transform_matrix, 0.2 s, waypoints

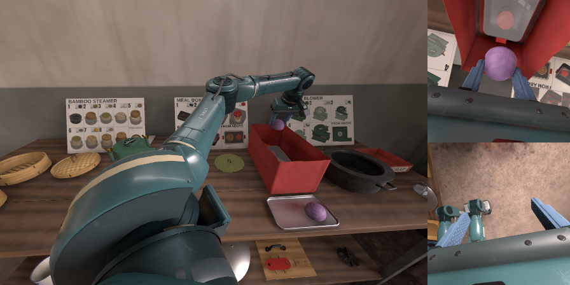R 356 -385 175, 0 0 -100, 0 -100 0, 110. L 590 512 204, 16 38 -91, -92 39 0, 48. Base. Head 65 30. Camera 67 82 450, 36 79 -50, 91 -42 0
right matrix: 1.000 0.001 0.000 0.356 0.001 -1.000 0.000 -0.385 0.000 0.000 -1.000 0.175; gripper: 0.110
left matrix: -0.351 -0.922 0.162 0.590 -0.842 0.386 0.377 0.512 -0.410 -0.005 -0.912 0.204; gripper: 0.048
base: 0.000 0.000 0.000
head: 1.136 0.524

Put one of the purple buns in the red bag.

left matrix: -0.338 -0.928 0.154 0.586 -0.847 0.372 0.379 0.511 -0.409 -0.002 -0.912 0.132
